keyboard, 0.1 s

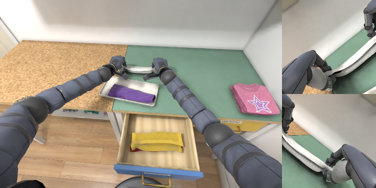R 81 556 631, -11 84 53, -11 -54 83, 6, tips 16 33 124, 21 55 126, 4 54 127, -13 48 122, -28 49 109. L -100 557 648, 19 84 51, -25 54 -80, 6, tips 16 -30 125, 19 -51 126, 5 -50 127, -12 -47 122, -28 -49 110. Base. Head 5 52. Camera 1401, 0 79 62, 100 0 0

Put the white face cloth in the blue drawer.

R> r6 x6 L> r6 k1 x5
